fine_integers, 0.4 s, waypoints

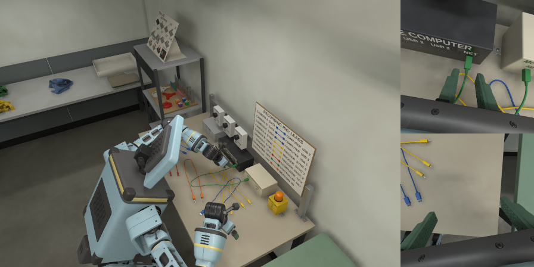R 385 -374 195, 33 9 -94, 26 -97 0, 110. L 670 70 78, 64 0 -76, 0 -100 0, 29. Base. Camera 12 -962 1310, 32 71 -63, 89 -44 -4
38455,-37448,19523,-30239,-3931,-5351,11000,66973,7019,7777,-29480,79,-10771,2873,0,0,0

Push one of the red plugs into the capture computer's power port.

38472,-37464,19523,-30245,-3930,-5346,11000,66718,6956,8009,-29510,93,-10677,2873,33,31,-3
